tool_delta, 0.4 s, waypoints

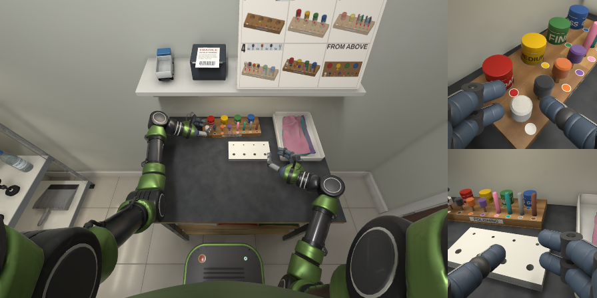R 214 661 398, -32 31 89, 94 0 34, 30, tips 0 -24 146, 12 23 147, -12 23 147. L -90 710 585, 59 54 60, 68 6 -73, 31, tips 0 24 146, 12 -23 147, -12 -23 147. Base. Head 0 57. Camera 787, 0 84 54, 100 0 0

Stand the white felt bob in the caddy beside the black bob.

R500500500500500500512t500494500i500506500m500506500 L509508458506499491508t500505500i500497500m500497500 B500500500
